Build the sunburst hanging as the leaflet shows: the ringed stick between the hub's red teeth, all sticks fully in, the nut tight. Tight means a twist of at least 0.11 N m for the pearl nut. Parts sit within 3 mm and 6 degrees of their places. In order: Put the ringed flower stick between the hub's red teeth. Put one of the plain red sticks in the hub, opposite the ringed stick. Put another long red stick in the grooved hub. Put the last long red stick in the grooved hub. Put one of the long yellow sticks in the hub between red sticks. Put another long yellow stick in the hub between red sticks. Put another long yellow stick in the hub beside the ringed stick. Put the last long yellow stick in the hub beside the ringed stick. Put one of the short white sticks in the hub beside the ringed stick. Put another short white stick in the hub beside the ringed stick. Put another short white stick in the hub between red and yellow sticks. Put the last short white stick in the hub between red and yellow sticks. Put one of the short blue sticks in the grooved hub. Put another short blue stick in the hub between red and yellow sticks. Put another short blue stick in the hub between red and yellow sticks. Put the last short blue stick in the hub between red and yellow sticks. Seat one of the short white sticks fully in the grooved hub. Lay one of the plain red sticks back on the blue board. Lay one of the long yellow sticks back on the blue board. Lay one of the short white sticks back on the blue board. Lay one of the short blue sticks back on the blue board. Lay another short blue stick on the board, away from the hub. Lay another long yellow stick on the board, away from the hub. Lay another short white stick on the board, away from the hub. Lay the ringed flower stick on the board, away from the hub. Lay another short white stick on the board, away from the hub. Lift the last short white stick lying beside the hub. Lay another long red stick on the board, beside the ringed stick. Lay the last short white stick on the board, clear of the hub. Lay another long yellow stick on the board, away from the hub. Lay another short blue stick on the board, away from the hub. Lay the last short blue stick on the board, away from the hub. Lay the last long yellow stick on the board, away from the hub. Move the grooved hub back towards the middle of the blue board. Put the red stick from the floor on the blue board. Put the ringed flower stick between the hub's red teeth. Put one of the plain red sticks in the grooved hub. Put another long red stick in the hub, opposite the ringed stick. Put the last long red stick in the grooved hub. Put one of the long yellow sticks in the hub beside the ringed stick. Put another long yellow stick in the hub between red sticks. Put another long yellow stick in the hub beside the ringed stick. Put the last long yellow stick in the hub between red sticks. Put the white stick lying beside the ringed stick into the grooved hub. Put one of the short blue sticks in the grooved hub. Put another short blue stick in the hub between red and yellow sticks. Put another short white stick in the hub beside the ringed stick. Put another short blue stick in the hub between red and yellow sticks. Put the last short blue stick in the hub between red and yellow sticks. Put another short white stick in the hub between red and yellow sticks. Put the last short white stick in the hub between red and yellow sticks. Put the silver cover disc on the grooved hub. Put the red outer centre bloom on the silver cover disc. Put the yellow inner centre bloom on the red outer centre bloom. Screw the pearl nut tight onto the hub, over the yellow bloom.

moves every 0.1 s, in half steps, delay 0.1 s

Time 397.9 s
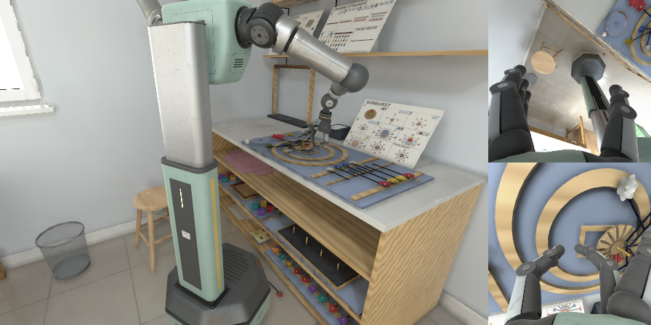C522 R587607571486598513428480567015t500483645i523603629m500515647r477603629e595520490 L447498639500600501584500446126t500576645i523426647m500426647r477426647e378424609

R411500568501444502500e499488599
R424504557501452502500e494490589
R437506548501460502500
R449510537501468502500
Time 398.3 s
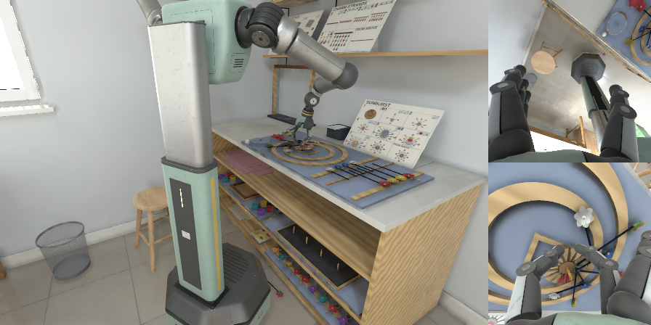C522 R572608583481598508410480539015t500483645i523603629m500516647r477603629e594519509 L447498639500600500584500446126t500576645i523426647m500426647r477426647e378424609

R462512526501476502500e484502548
R479512515500486500500e492494533
R490510507502494499500e497494520
R494504501
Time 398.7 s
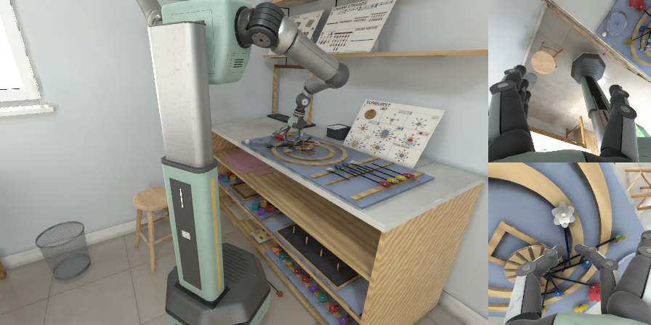C522 R565611589480598505405479524015t500483645i523603629m500516647r477603629e592518517 L446498639500600500584500446126t500576645i523426647m500426647r477426647e378424609

R496500497500500500500
hold
hold
hold
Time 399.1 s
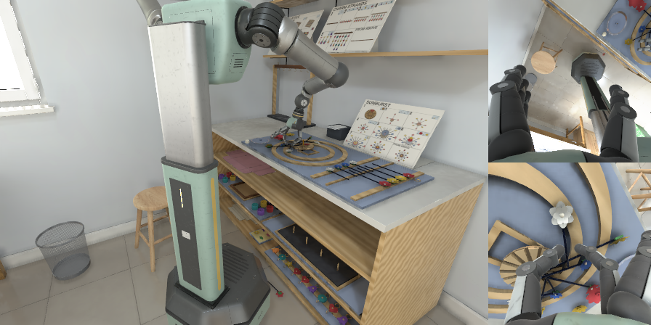C522 R564611589480598505405479524015t500483645i523603629m500515647r477603629e592518517 L447498639500600500584500446126t500576645i523426647m500426647r477426647e378424609

hold
R502498499
R502500499
hold
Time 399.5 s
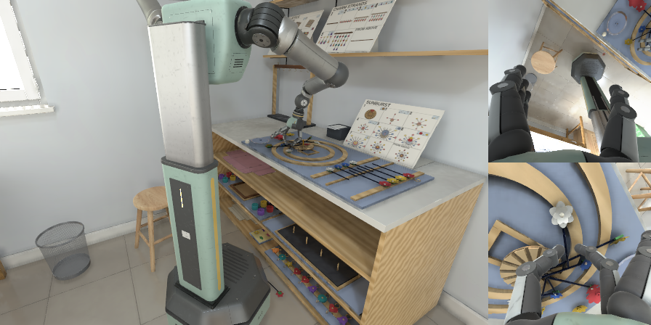C522 R564611589480598505405479524015t500483645i523603629m500515647r477603629e592518517 L447498639500600500584500446126t500576645i523426647m500426647r477426647e378424609

hold
hold
hold
hold
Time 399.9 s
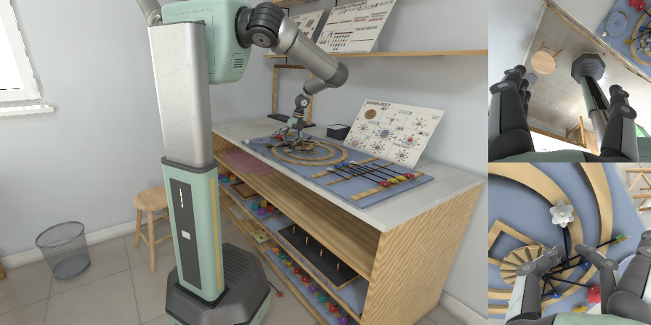C522 R564611589480598505405479524015t500483645i523603629m500516647r477603629e591518517 L447498639500600500584500446126t500576645i523426647m500426647r477426647e378424609

hold
hold
hold
hold
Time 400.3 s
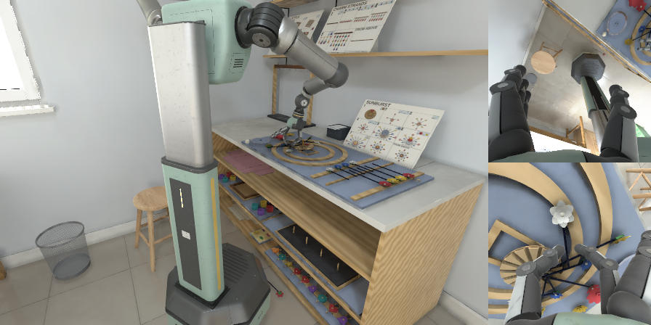C522 R564611589480598505405479524015t500483645i523603629m500515647r477603629e591518517 L447498639500600500584500446126t500576645i523426647m500426647r477426647e378424609

hold
hold
hold
hold
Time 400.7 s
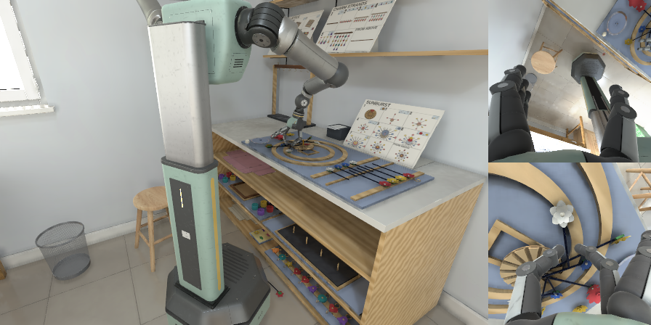C522 R564611589480598505405479524015t500483645i523603629m500515647r477603629e592518517 L447498639500600500584500446126t500576645i523426647m500426647r477426647e378424609

hold
hold
hold
hold
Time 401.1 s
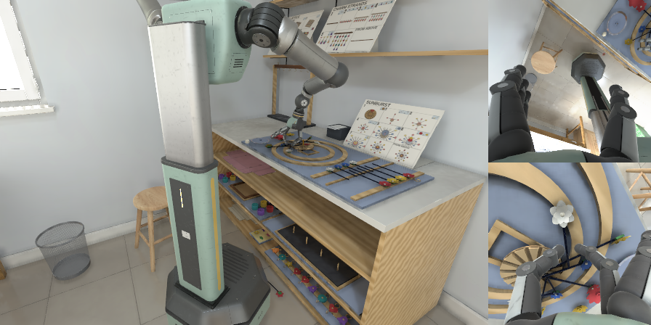C522 R564611589480598505405479524015t500483645i523603629m500516647r477603629e592518517 L447498639500600500584500446126t500576645i523426647m500426647r477426647e378424609

hold
R502512495t500501500m500497499
R503526492t500505500m500494499
R501530493
